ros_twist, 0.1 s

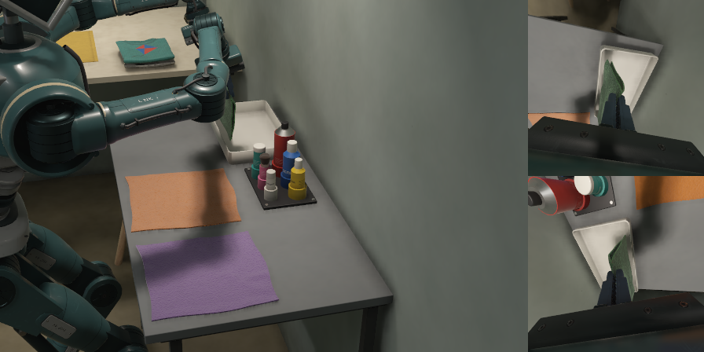R 539 125 186, 31 19 -93, -94 17 -28, 3. L 579 326 185, 21 -30 -93, 95 -18 27, 3. Base. Camera -116 -1473 947, 37 78 -50, 91 -42 2

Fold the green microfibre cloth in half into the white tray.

right_twist: {linear: {x: 0.219, y: -0.065, z: -0.002}, angular: {x: -0.08, y: -0.41, z: 0.00}}
right_gripper: {position: 0.004}
left_twist: {linear: {x: 0.220, y: -0.062, z: -0.003}, angular: {x: -0.09, y: -0.39, z: -0.02}}
left_gripper: {position: 0.004}
cmd_vel: {linear: {x: 0.000, y: 0.000}, angular: {z: 0.00}}
